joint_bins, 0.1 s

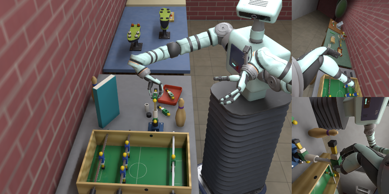R joints 72 27 -40 54 151 -118 -91, 533 -30 233, 22 57 -79, -93 37 2, 18, tips 12 22 104, 20 53 106, 6 53 105. L joints -4 107 43 123 -140 89 -50, 441 386 534, 91 -33 -27, -25 -93 29, 81, tips 13 10 103, 18 -89 104, 3 -89 105. Torso joints 339. Base. Camera 958 1154 1185, -24 -76 -60, -95 32 -3

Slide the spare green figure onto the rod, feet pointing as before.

124 126 128 126 123 130 122 9 128 128 128 128 128 128 128 128 128 128 128 128 128 128 128 128 255 128 128 128 128 128 128 128 128 128 128 128 128 128
